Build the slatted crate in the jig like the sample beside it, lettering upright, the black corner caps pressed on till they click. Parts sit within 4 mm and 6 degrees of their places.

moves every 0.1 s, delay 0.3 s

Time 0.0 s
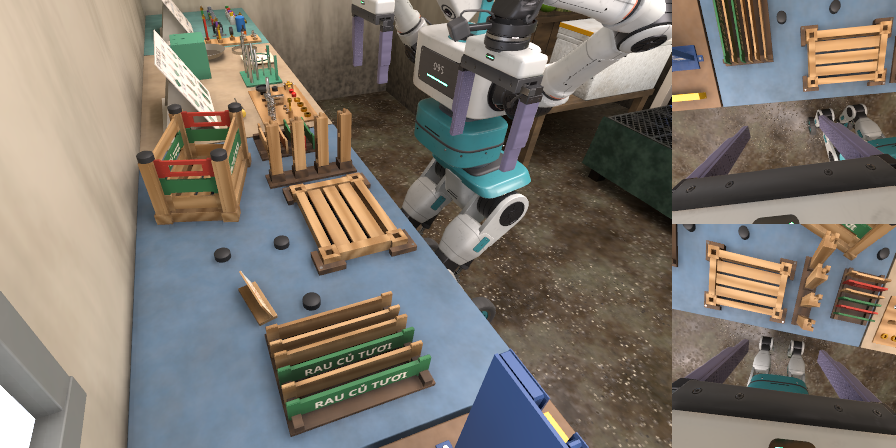C540 R519591505500600500461500592128e524538578 L561590405500600500461500592128e628544432

hold
R500498500 L500498500
R500492500e500492500 L500492500e500492500
R500483500e500483500 L500484500e500483500
R500477500e500479500 L500477500e500478500
R500474500e501478499 L500473500e498477501
R500476500e501479499 L500475500e499478501
R500480500e500480500 L500480500e500480500
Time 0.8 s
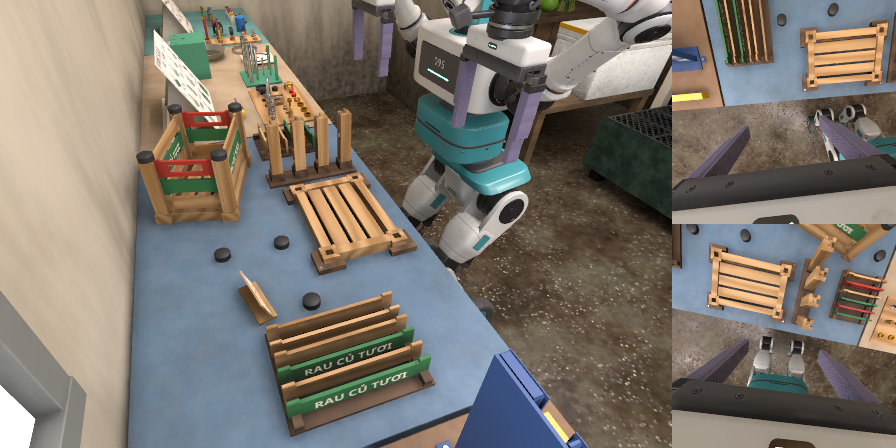C540 R519586505500600500461500592128e524535578 L561585405500600500461500592128e628540432

R500481500e500480500 L500482500e501481500
R500481500e500480500 L500481500e500480500
R500480500e500480500 L500480500e500480500
R500484500e499481501 L500483500e501481499
R500491500e498484502 L500491500e502486498
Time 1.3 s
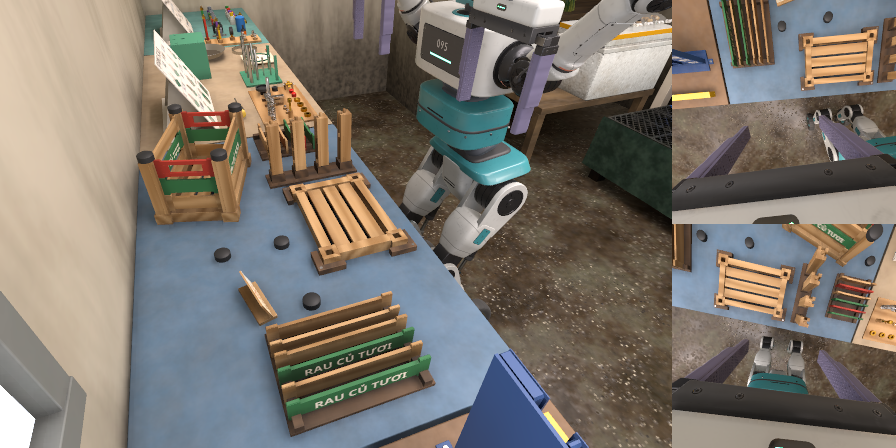C540 R519573505500600500461500592128e525523578 L561573405500600500461500592128e627528432

hold
hold
hold
hold
hold
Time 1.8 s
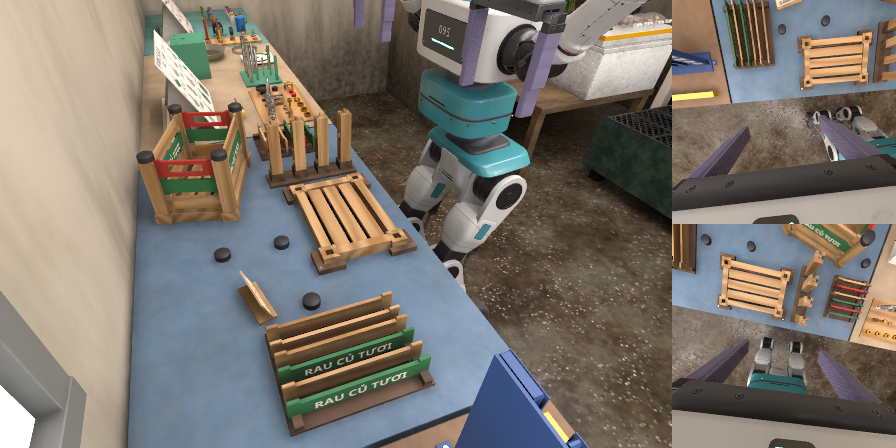C540 R519568505500600500461500592128e524514578 L561567405500600500461500592128e628520432

B500500502
B500500508
B500500517
B500500526
B500500535
L501500500 B500500543
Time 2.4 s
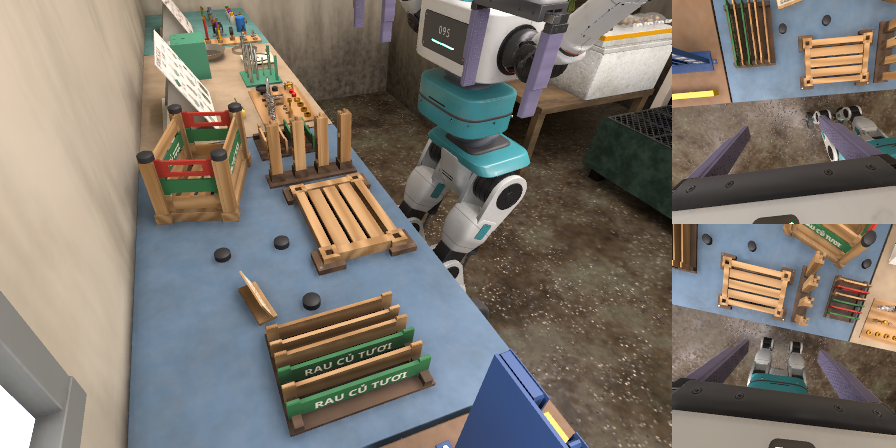C540 R519567504500600500460500592128e524515577 L562567404500600500460500592128e629520432

R501500499 B500500551
B500500557
L501500499 B500500563
B500500568
L501499500 B500500573
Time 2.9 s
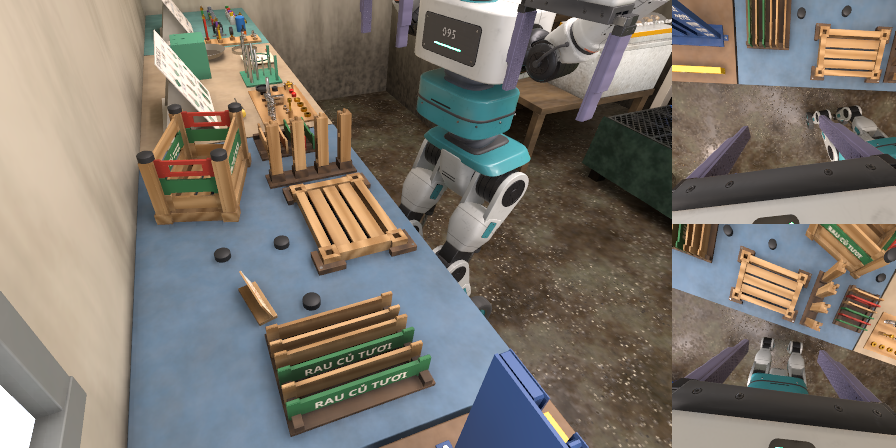C540 R526567492500600500447500585128e520515565 L583567400500600500448500585128e645520437

B500500576
B500500578
B500500579
B500500580
B500500579
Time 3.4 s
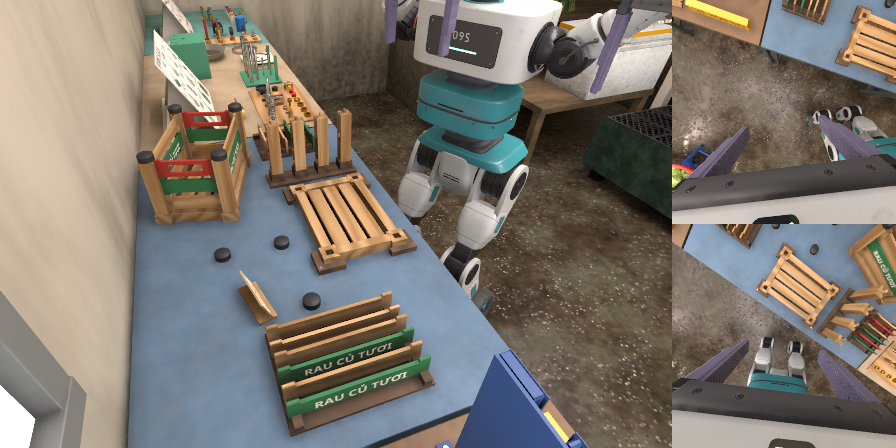C540 R543567473500600500427500568128e517515542 L623567400500600500427500568128e673521452

B500500577
B500500574
B500500570
B500500565
B500500559
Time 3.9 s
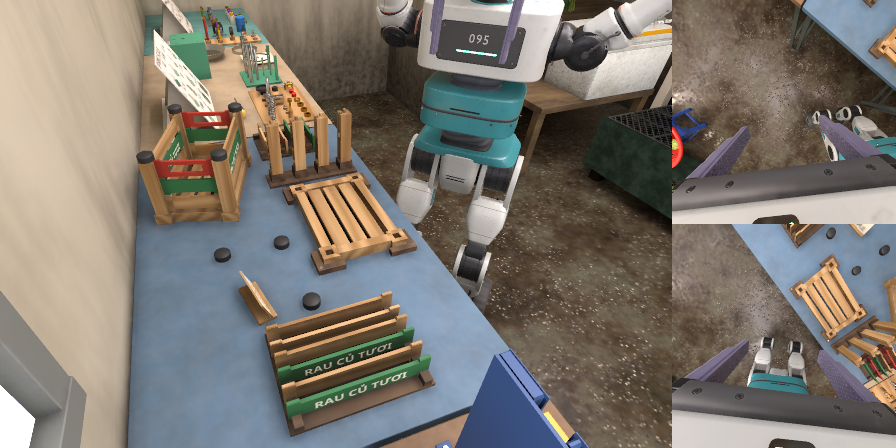C540 R565567459500600500411500545128e522515517 L662567411500600500411500545128e697521478

B500500553
L499500500 B500500546
B500500539
B500500530
B500500521
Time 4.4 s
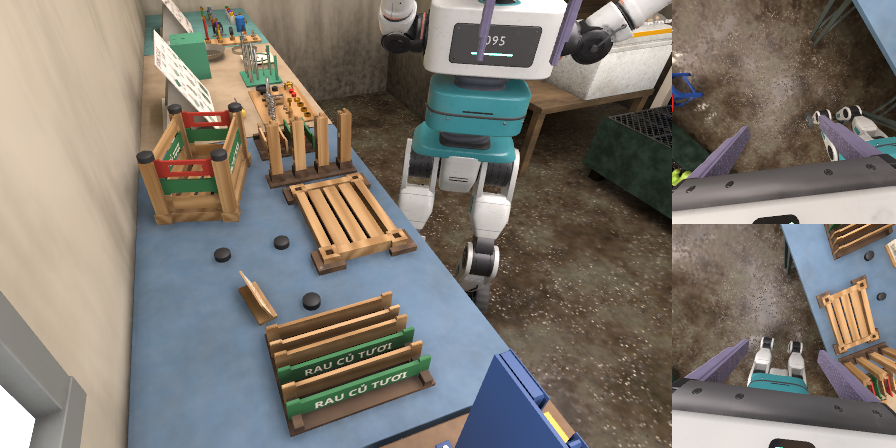C540 R589567452500600500402500519128e531515498 L696567432500600500402500520128e710521502

R499500499 L499500499 B500500512
B502500505
R499500500 L499500499 B509500500
B522500499
B536500500
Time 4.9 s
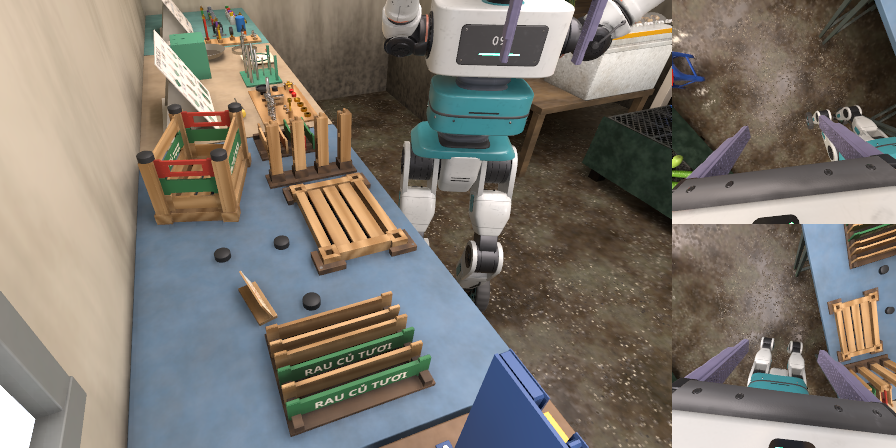C540 R598567451500600500400500509128e536515491 L706567442500600500400500510128e714521514

B548500501
B556500500
B559500500
B559500500
B556500501
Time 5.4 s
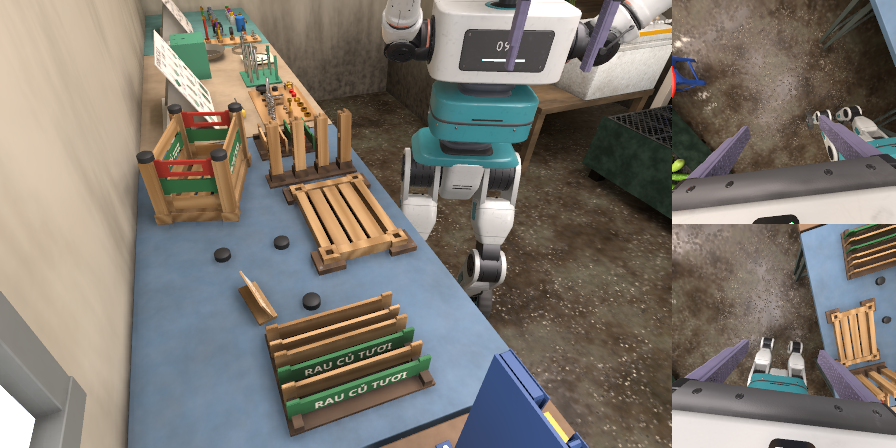C540 R597567440500600500400500509128e535515476 L705567431500600500400500509128e713520499

B550500500
B540500500
B527500500
B513500500
B503500498
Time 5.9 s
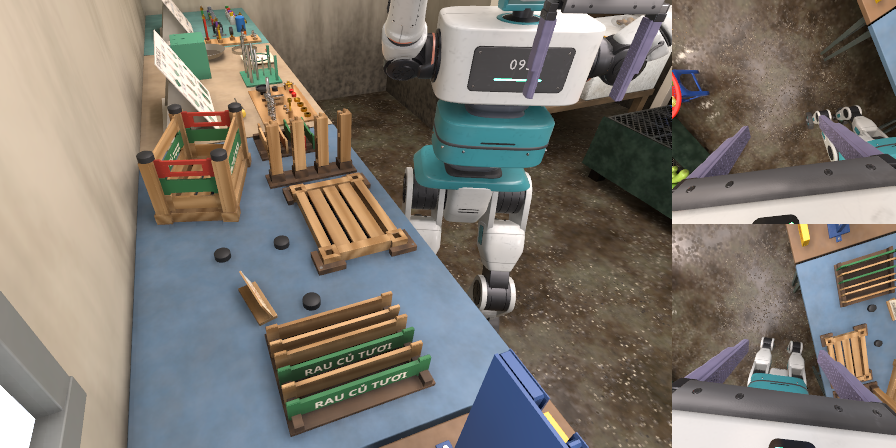C540 R595568408500600500400500509128e532515445 L703567398500600500400500509128e710520468

B500500492
B501500483
B502500474
B504500466
R499499500 L499500500 B505500458
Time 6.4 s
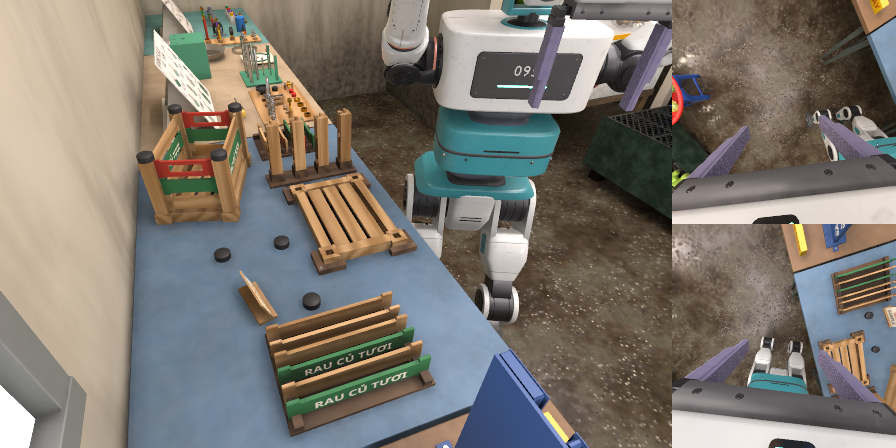C540 R593567398500600500400500509128e531515438 L701567388500600500400500510128e709520459

B506500451
L499500499 B506500444
R499501500 B506500439
B507499434
L499500500 B508499429
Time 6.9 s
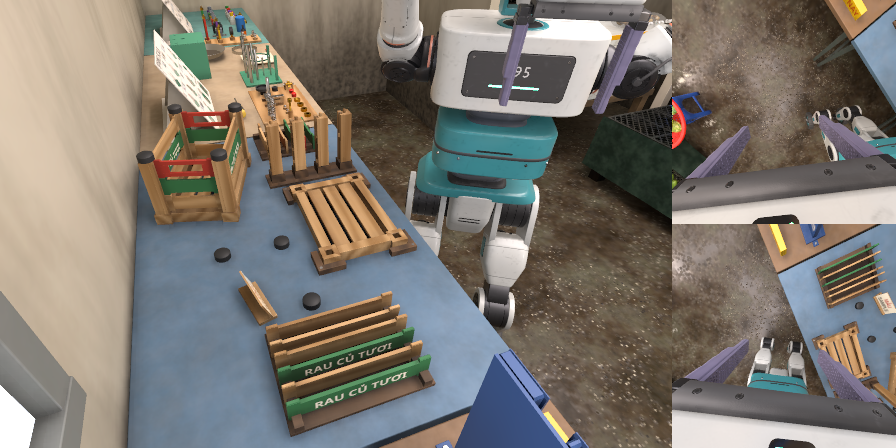C540 R579567397500600500403500524128e524515446 L685567372500600500403500524128e703520441

R499500500 B508499425
B508500422
B508500421
B508499420
B508499420
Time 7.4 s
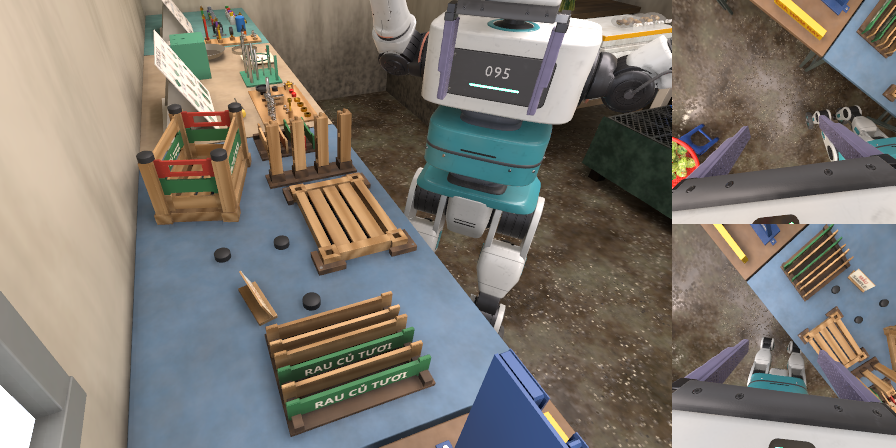C540 R554568402500600500413500548128e513515463 L649567349500600500413500549128e685520412

B508499421
B508500422
B508500425
B508500429
B507499433
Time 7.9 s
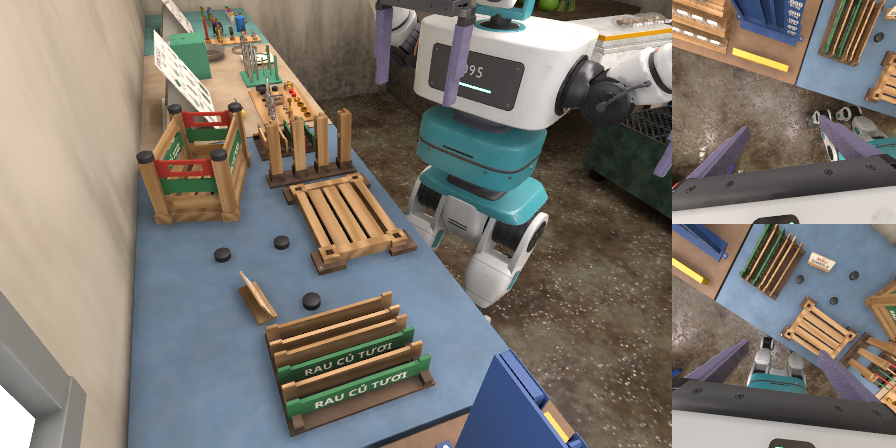C540 R530567413500600500429500571128e507515486 L607567337500600500429500571128e656520385

B506499438
B506500445
B505500452
L501500499 B504500458
B503500465
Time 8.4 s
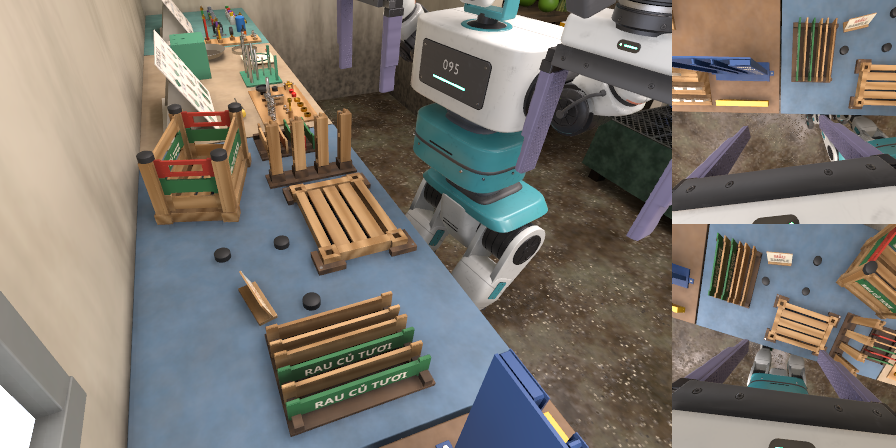C540 R509567433500600500453500588128e509515506 L560567337500600500454500589128e624520369

R501499500 B503500474
L501500499 B502500483
R501500498 B501500491
L502500499
R500500500 L501500500
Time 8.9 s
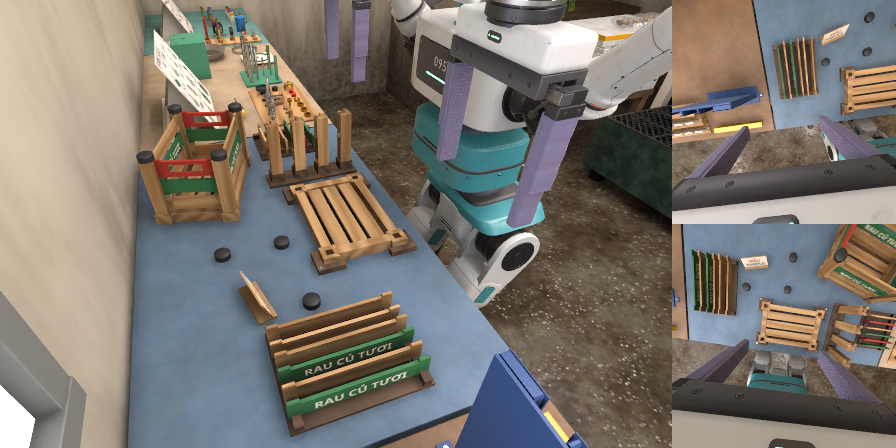C540 R502567444500600500467500594128e512515517 L538567341500600500467500594128e605520364

hold
hold
R498505507500500500460 L500500500
R497511516500500500460
R494520531500500500460
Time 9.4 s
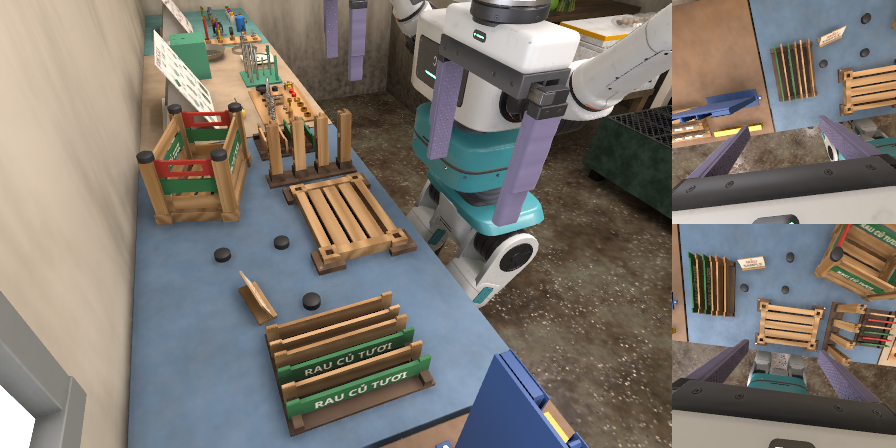C540 R501567445500600500469500595128e512515518 L535567342500600500469500595128e604520364

R491528543e490506546
R489533551500499500500e491509552
R489535554501499500460e492514553
R489536554501499500460e493518553
R488536555501499499477e496522552
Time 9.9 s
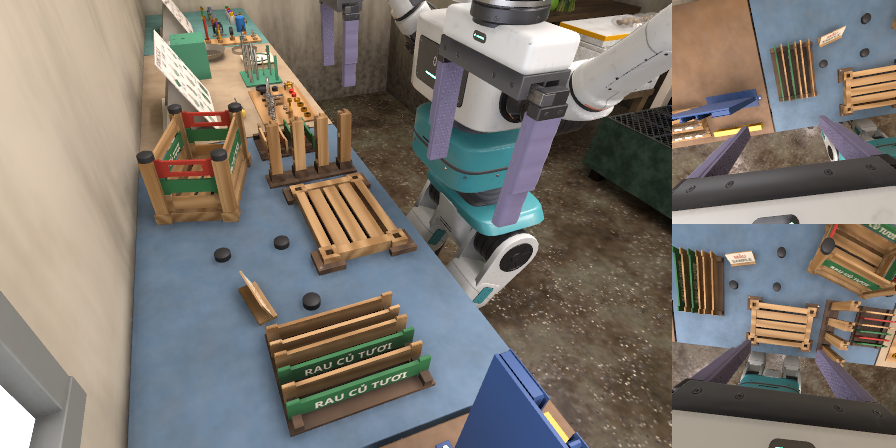C540 R498576458500600499469500595109e508516532 L535567342500600500469500595128e604521364

R488536555e500525551
R489535554e503529550
R490534552e506531547
R490532548501499501500e509531542
R493527535e507525529
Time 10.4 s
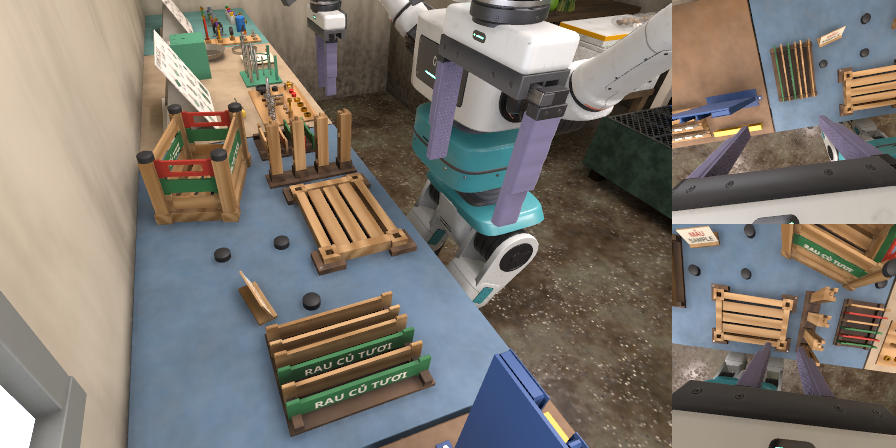C540 R491596488500600499467501594047e506527562 L535567342500600500469500595128e604521364

R496522520501500500500e504516516
R498514509
R499507503
hold
hold
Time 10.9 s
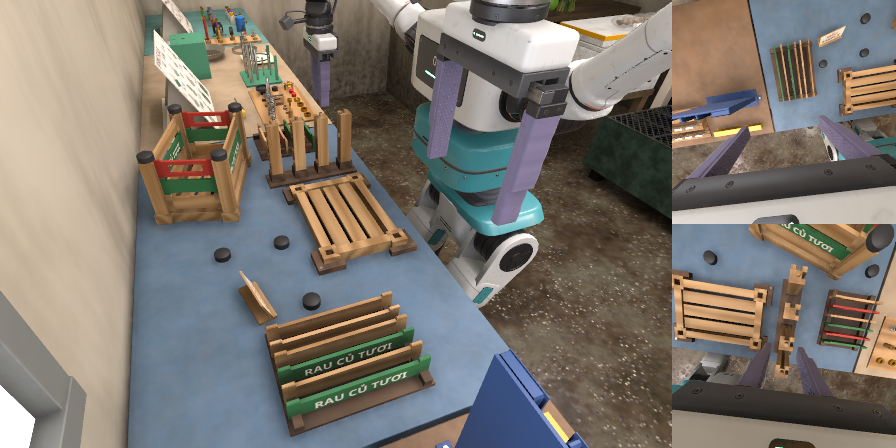C540 R487612510500600499466501594047e509542582 L535567342500600500469500595128e604521364

hold
hold
R499509499
R499520499
R500531500e491516501
R500536500e490519502
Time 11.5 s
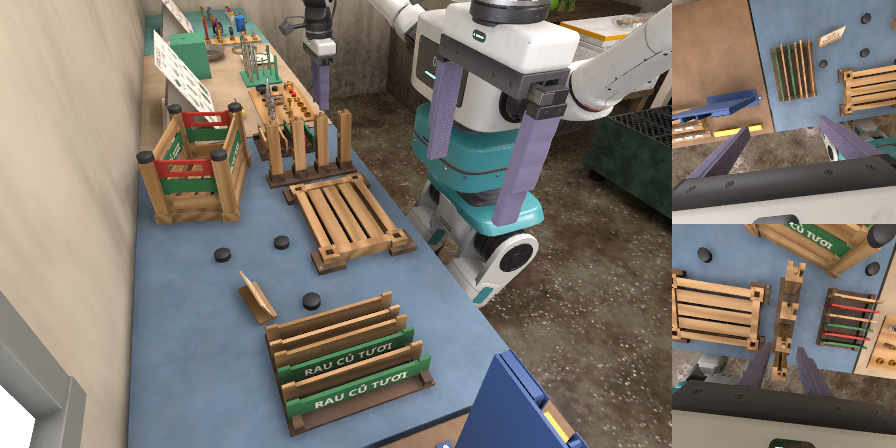C540 R487614510500600500466500594047e509543582 L535567342500600500469500595128e604521364

R500530500
R500519500
R500509500
hold
hold
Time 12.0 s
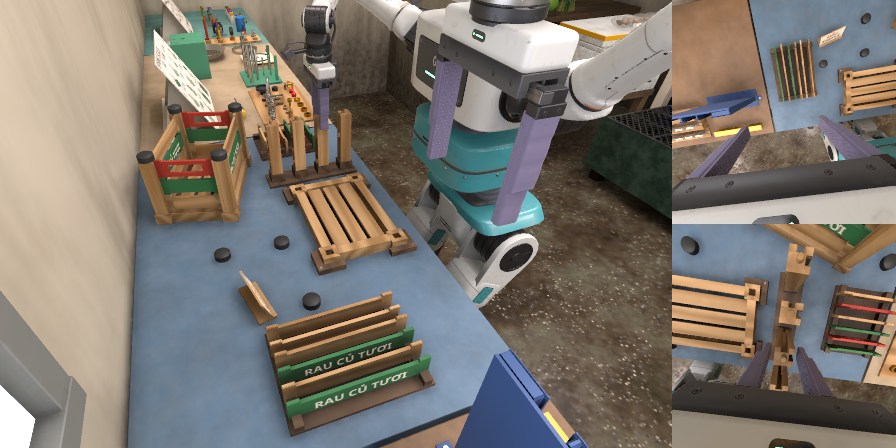C540 R487630510500600500466500594047e505550582 L535567342500600500469500595128e604520364

R500500500500500500460
R500500500500500500460
R500500500500500500460
R500500500500500500466
hold
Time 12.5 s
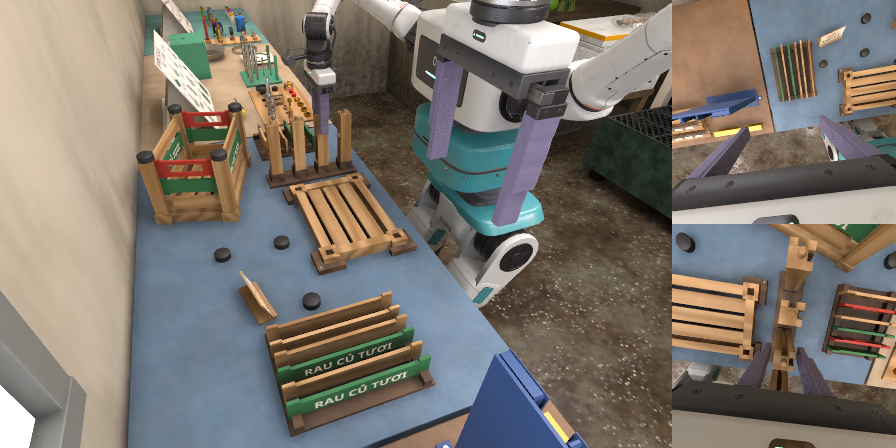C540 R487632510500600500466500594047e504551582 L535567342500600500469500595128e604520364

hold
Re499504501
Re497511502
R500500500e496517503
Re496518503
Re497517504
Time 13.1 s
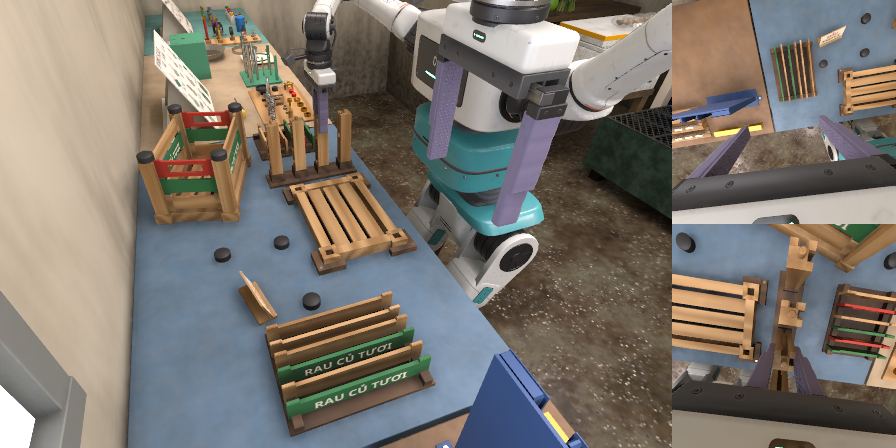C540 R487632510500600500466500594032e504552582 L535567342500600500469500595128e604520364

Re497517503
R500498500e497515502
R500491500e499506501
R500481500
R500465499
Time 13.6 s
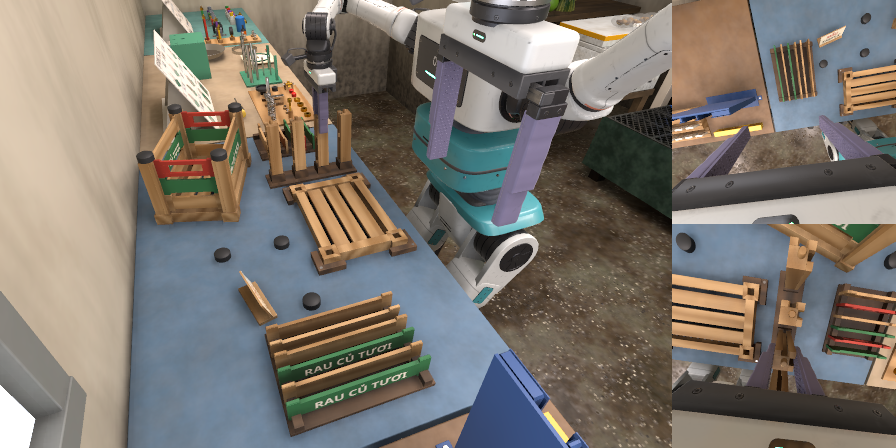C540 R487632510500600500466500594032e502561584 L535567342500600500469500595128e604520364

R500451498500501500500
R501444492500504500500
R501445485500507500500e495471481
R502457473500512500500e491468472
R503473462500517500500e487471464
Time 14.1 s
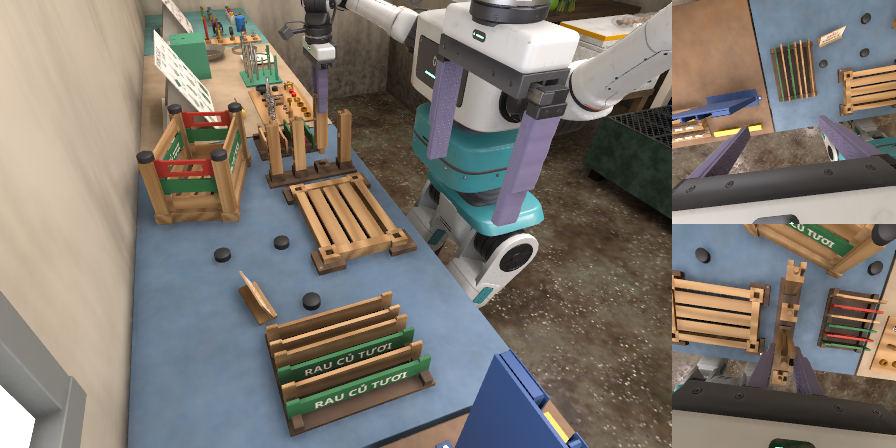C540 R487614509500600500468500595032e502558583 L535567342500600500469500595128e604521364

R503489450500523500500e484475455
R503500442500527500500e484478448
R504506438499528500500e487481445
R504509437499529500500e491484444
R504513438499529500500e494488443
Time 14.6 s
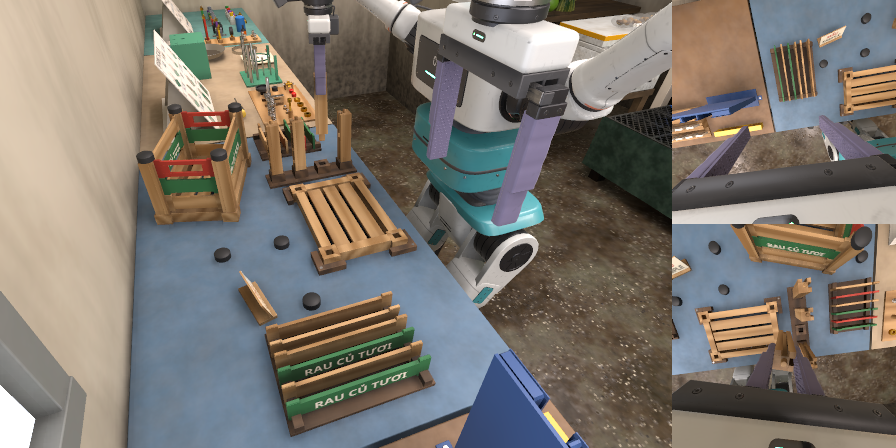C540 R488597489500600501500499600032e496543566 L535567342500600500469500595128e604520364

R504515438499529501500
R504516439499529501500
R504516439498529501500
R503517439498529501500
R503517439499529500500e514507441
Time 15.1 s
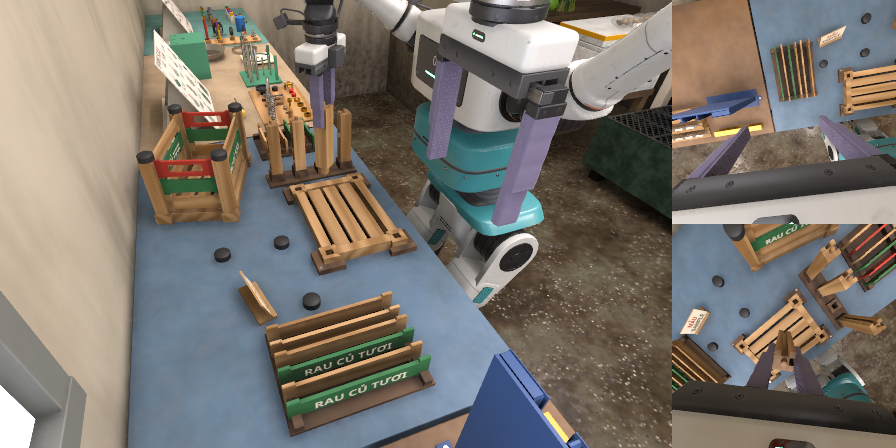C540 R490602458500600501548499588032e492535533 L535567342500600500469500595128e604520364

R503519441499527500500
R502521448499524501500
R501526463499518501500
R500529478499511501500
R499522491
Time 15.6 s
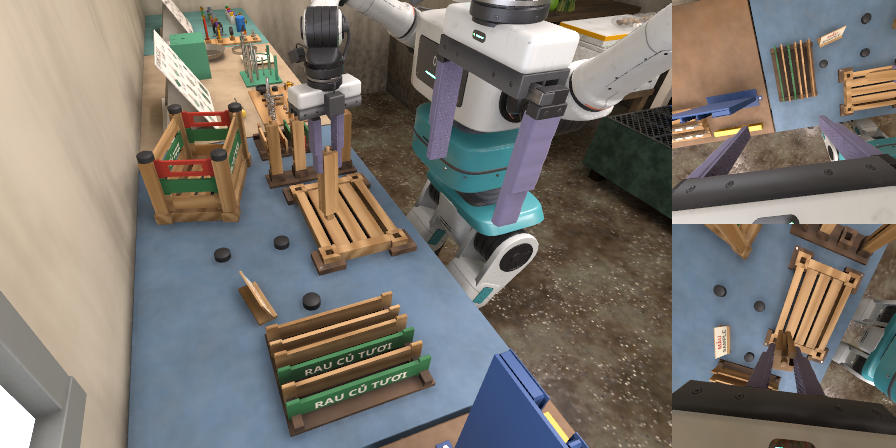C540 R493613422501600501589499546032e498538499 L535567342500600500469500595128e604520364

R499512498
R499505500499500500500
R499503500
hold
R500501500
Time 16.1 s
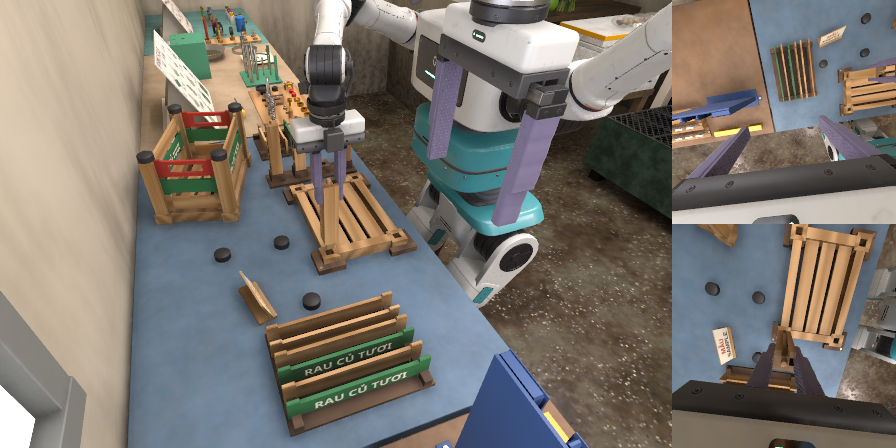C540 R494624414500600500594500533032e501546488 L535567342500600500469500595128e604520364

hold
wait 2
R500504501
R500509501
R500512500
R500513500
